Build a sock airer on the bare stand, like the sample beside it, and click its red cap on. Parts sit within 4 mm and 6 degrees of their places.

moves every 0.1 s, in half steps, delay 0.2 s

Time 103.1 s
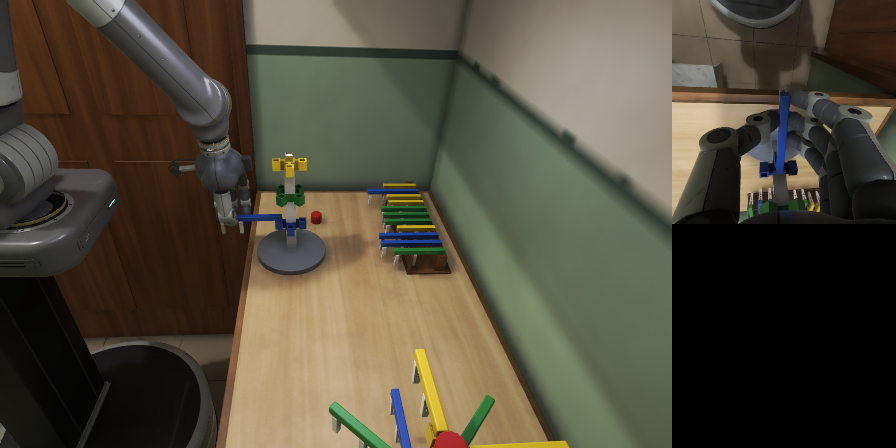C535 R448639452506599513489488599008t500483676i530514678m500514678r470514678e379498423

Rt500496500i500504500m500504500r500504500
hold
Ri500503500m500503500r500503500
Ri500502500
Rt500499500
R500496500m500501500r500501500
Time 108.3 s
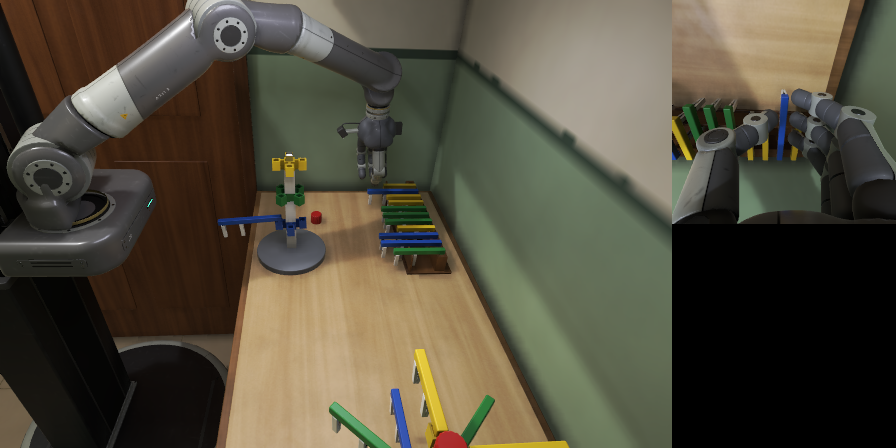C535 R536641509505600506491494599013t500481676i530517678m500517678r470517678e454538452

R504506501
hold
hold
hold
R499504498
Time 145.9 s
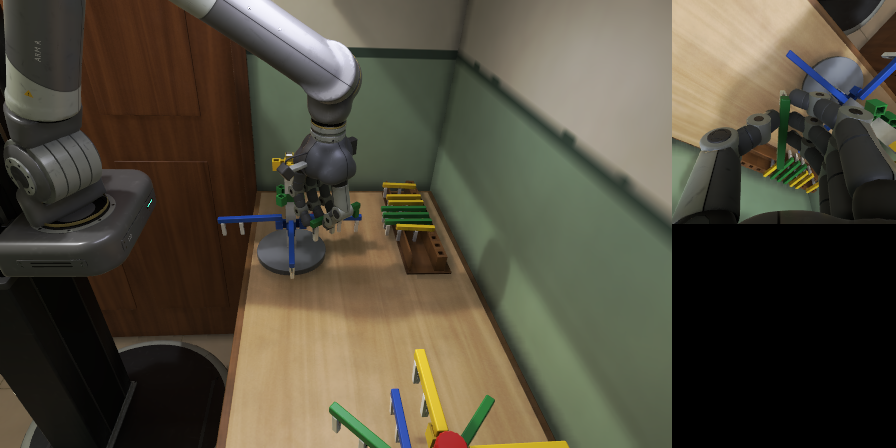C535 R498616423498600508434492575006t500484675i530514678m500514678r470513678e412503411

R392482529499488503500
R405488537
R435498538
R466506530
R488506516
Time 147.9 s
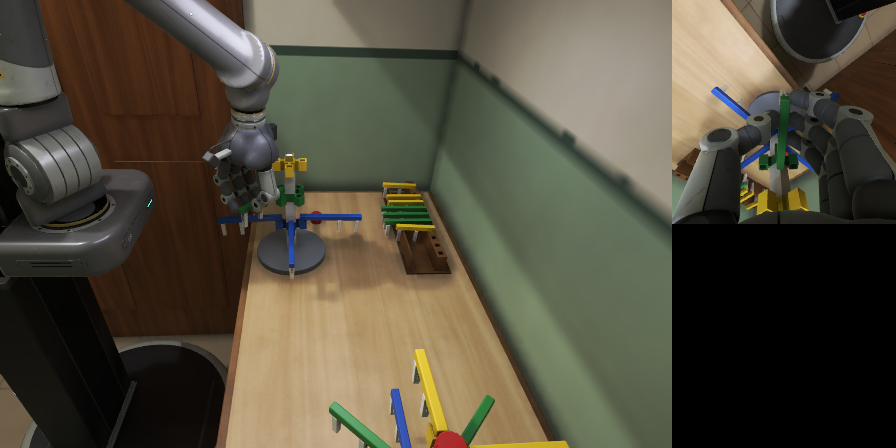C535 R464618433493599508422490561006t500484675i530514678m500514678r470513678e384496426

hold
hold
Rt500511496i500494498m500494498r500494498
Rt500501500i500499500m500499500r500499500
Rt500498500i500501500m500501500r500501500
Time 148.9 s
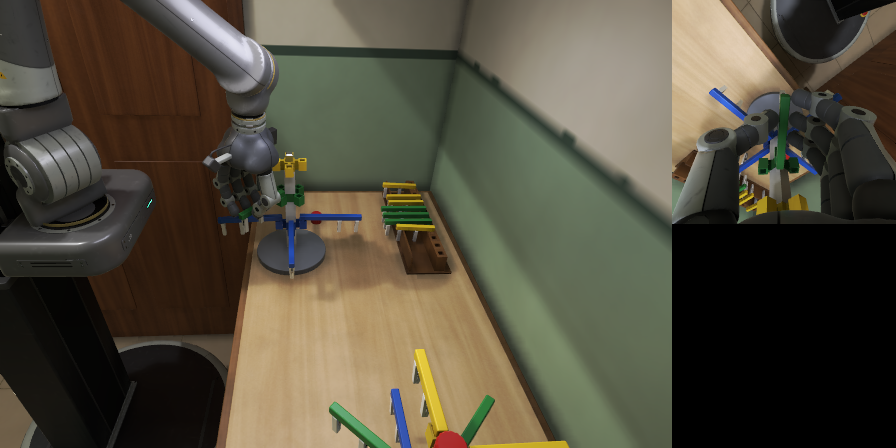C535 R464619433493599508422490561013t500481676i530518678m500517678r470517678e385497425

R500490500i500501500
R500472500
R504464494499502498500t500499500
R514470485499506498500
R541478476502516499500
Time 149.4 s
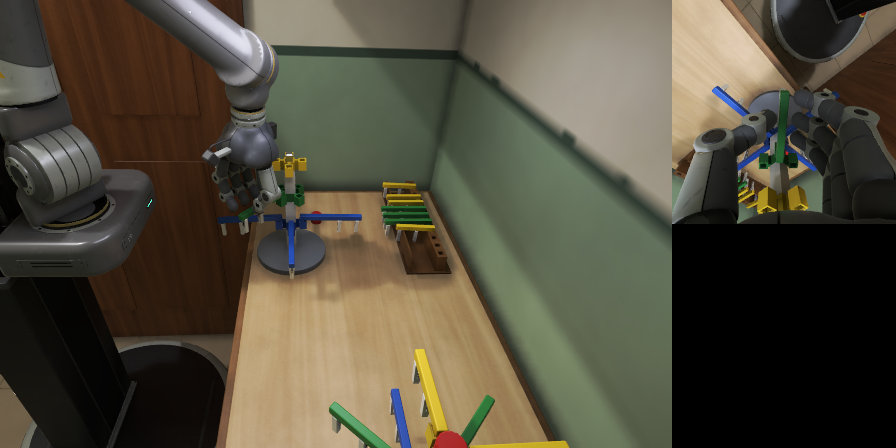C535 R464615433494600508422490561018t500479676i530520678m500520678r470520678e384496426

R577482471502532499500
R601488476501542497500
R613494486501544496500
R618502502499542496500
R619508516499542496500
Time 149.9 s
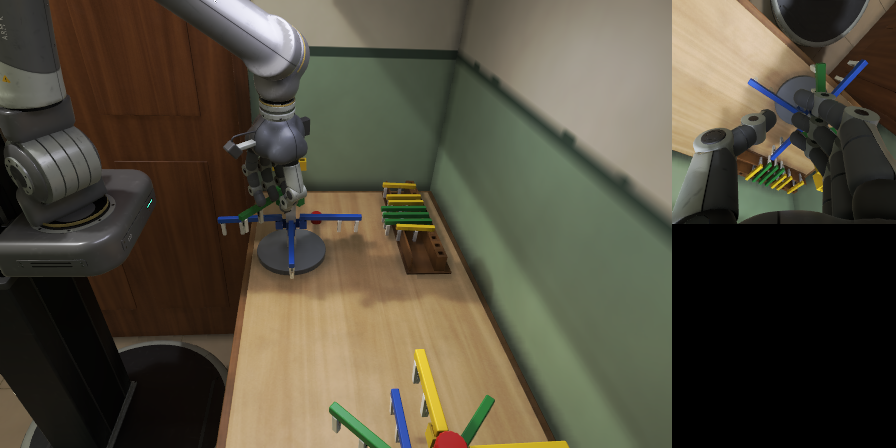C535 R482610427498600510440491579018t500478676i530520678m500520678r470520678e393497421

R615516530498542494500
R609520545498540494500
R603526557498538494500
R597532567498536494500
R588538577501528496500
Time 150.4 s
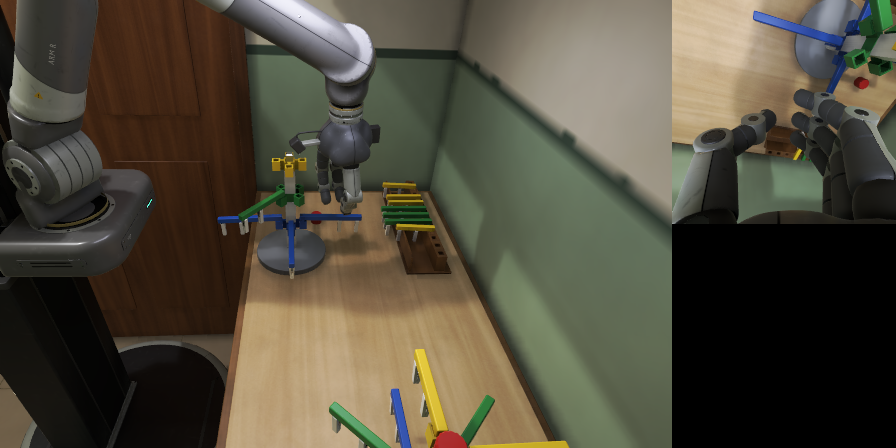C535 R513614434503600508475493597018t500478676i530520678m500520678r470520678e419505413

R578542586501514496500
R567546592499506496500
R559548599
R550550602
R541554602501498497500
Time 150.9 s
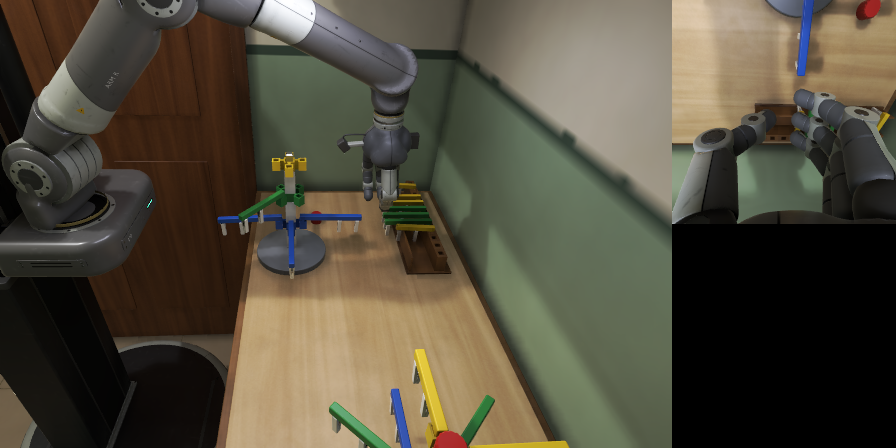C535 R535625456506600506493495600018t500478676i530520678m500520678r470520678e442519420

R533556601
R524558600
R516552581
R507540554
R503524528
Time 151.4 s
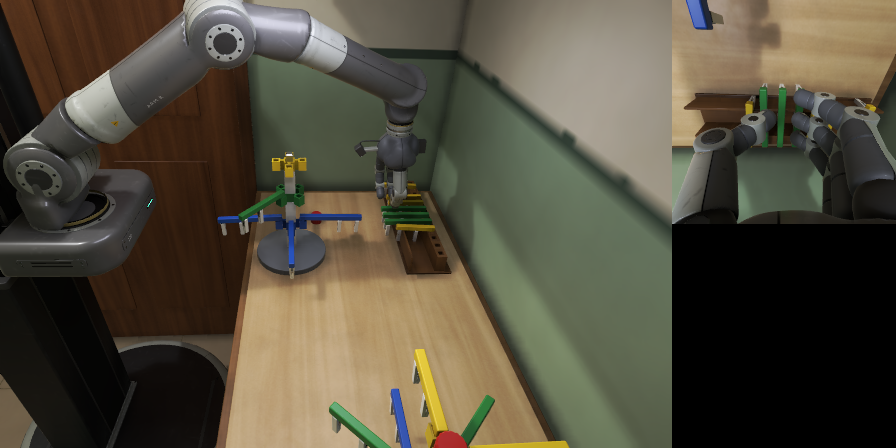C535 R545640482506600506492495600018t500478676i530520678m500520678r470520678e457536435

R499510511
R499502503
hold
hold
R500502500t500502500i500499500m500499500r500499500
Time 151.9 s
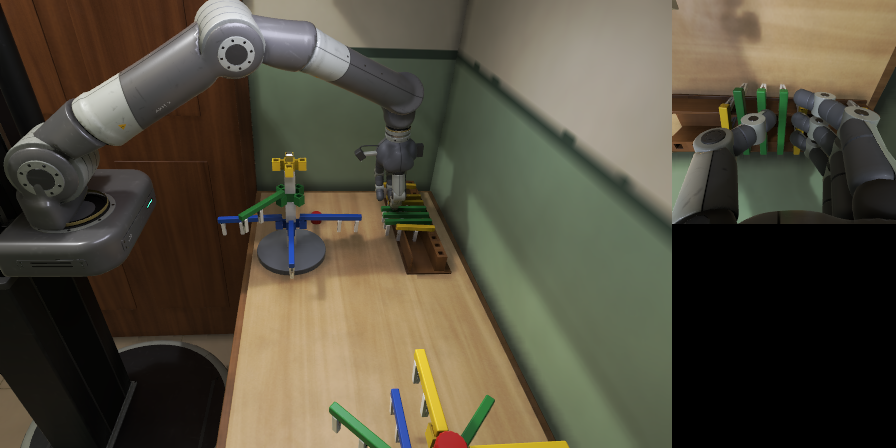C535 R546645488507600506492494600018t500478676i530520678m500520678r470520678e460541440

R501506502t500509497i500496499m500496499r500495499
R501510502502502499500t500503499i500499500m500499500r500498500
R501512502t500510496i500495498m500494498r500494498
R500512500t500497501i500501500m500501500r500501500
R500510500t500504499i500498499m500498499r500497499
R502510499t500508497i500495499m500496499r500495499
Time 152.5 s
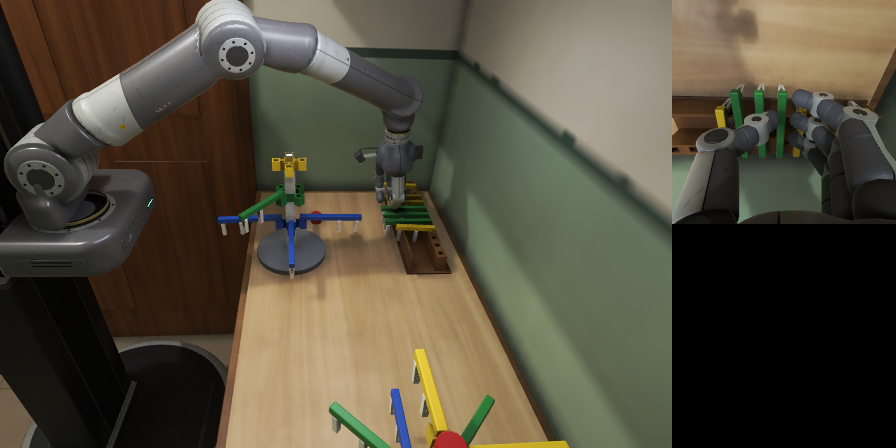C535 R546647488507600507493494600011t500483674i530518677m500517677r470517678e460542439

R501510497500498500500t500512495i500494498m500494498r500494498
R499512498t500507497i500496499m500496499r500496499
R500512500t500490504i500503502m500504502r500505502
R500514500t500487506
Rt500486506i500503502m500505502r500506502
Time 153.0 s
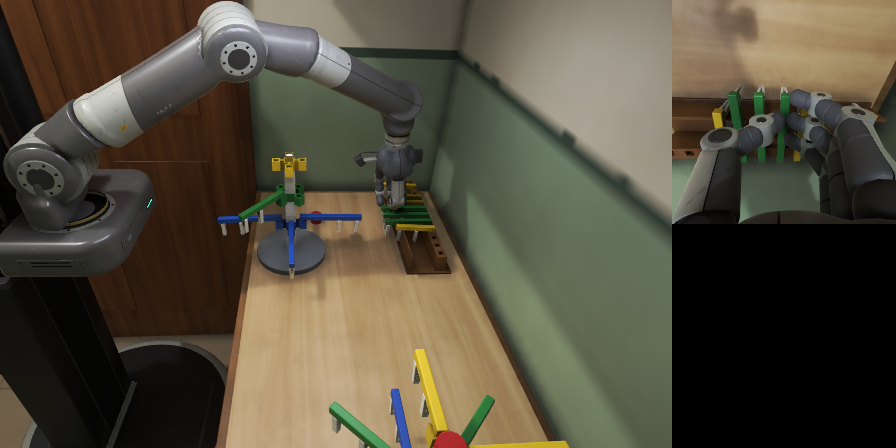C535 R546649488507599507492493599000t500490671i530515676m500513676r470511676e461543439

Rt500489505m500503502
Ri500499500r500502501
Rt500495502r500501501
R499504498t500505500i500494500m500496501r500497501
Rt500507499m500495500r500496501
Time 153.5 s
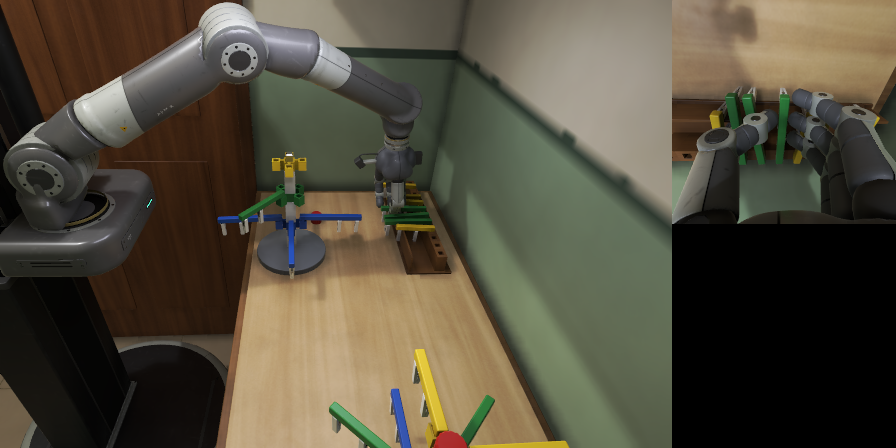C535 R546650488507599507492493599012t500480677i530518678m500516678r470515677e461544439

Rt500507499i500494500m500494500r500496500
Rt500505498i500498499m500497499r500499499
Rt500509496i500495498m500495498r500496498
Rt500514493i500493496m500492496r500494497
R500494500t500515493i500492496r500493497
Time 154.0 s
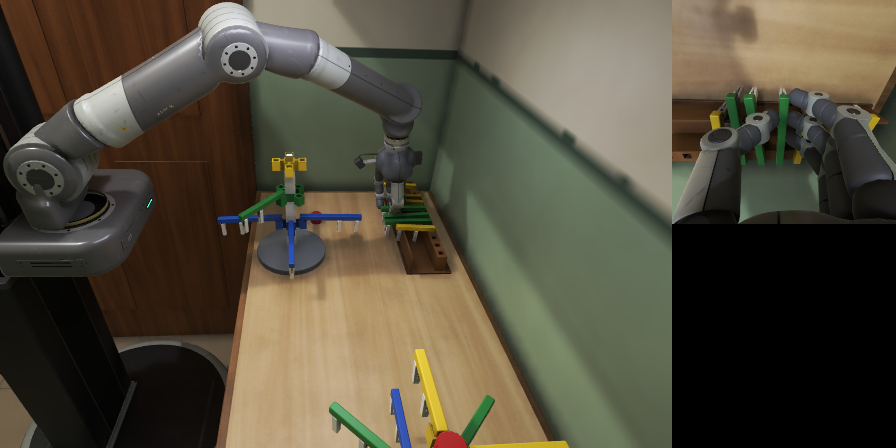C535 R546650488507599507492493599008t500483677i530514679m500514679r470514678e461543439

R500478500i500493497
R500460500
R500448500t500514494
R500446500
R500452500
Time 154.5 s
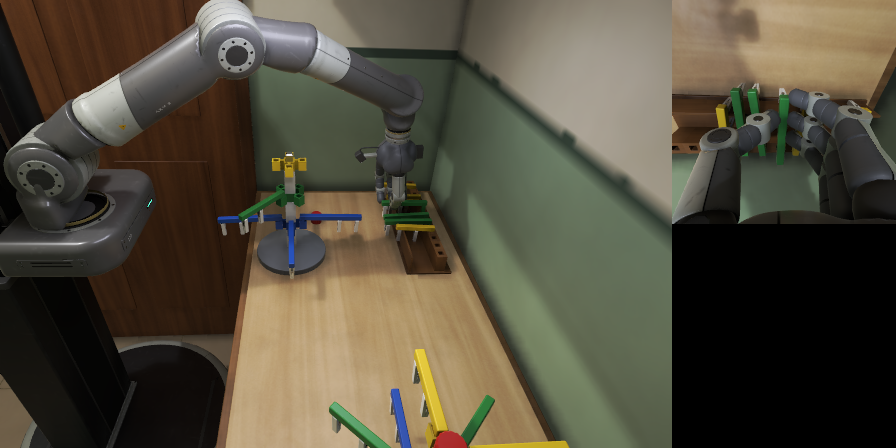C535 R546645488507599507492494599007t500484676i530514678m500514678r470514678e460542439

R500468500
R500486500
R500498500
hold
hold
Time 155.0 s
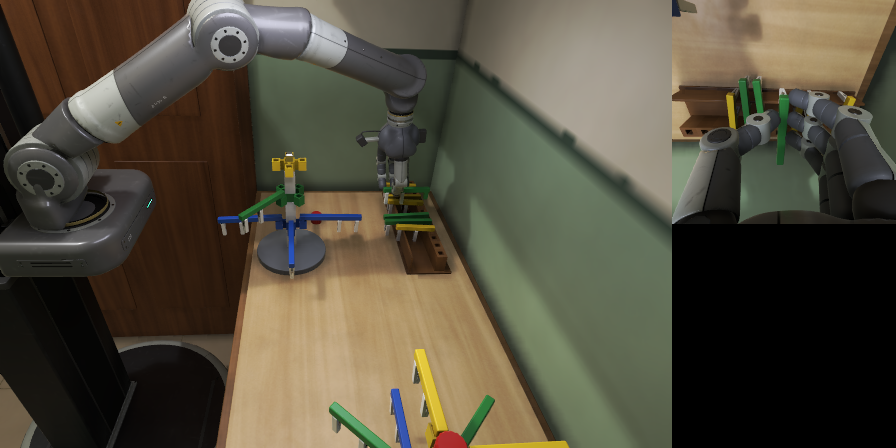C535 R546636488507599507492494599007t500484676i530514678m500514678r470513678e457538439

R494490500502508499500t500520491i500489496m500488495r500489496
R487472498502522499500t500522489i500488495m500487494r500488495
R473458496500546500500t500523489
R456456495500570500500r500488495
R446460494500586500500
R441460494500592500500
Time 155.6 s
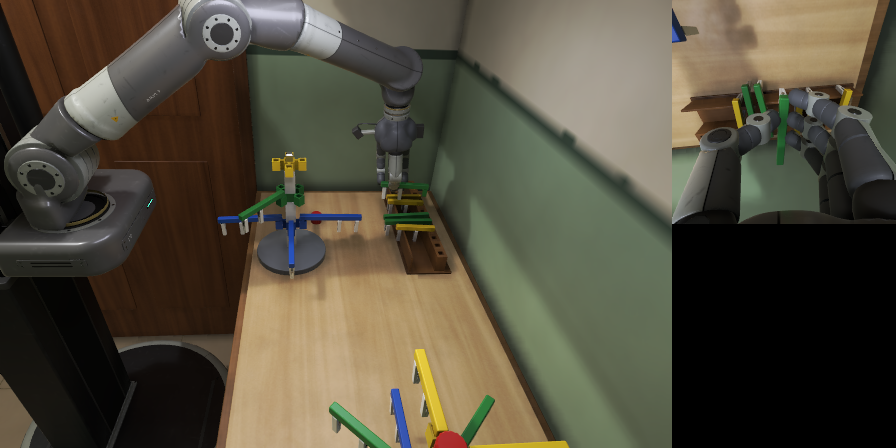C535 R543631488509599506510493599006t500484676i530514678m500513678r470513678e453533439

R439462492501592502500
R436466491503592501500
R434466490500592500500
R432466491500592500500
R434470490500594500500
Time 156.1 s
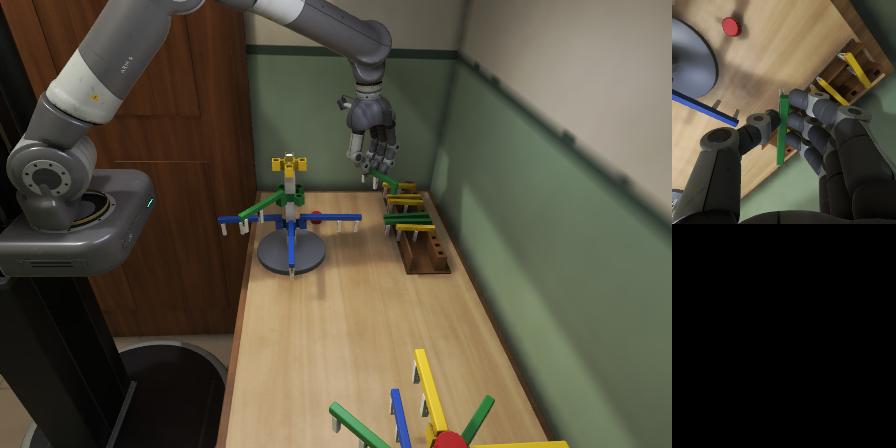C535 R527620485511599499581492557006t500484676i530514678m500513678r470513678e437518444

R435474487500594500500
R438478484500590500500
R440482484499590503500
R448488481499572503500
R460498479498546501500
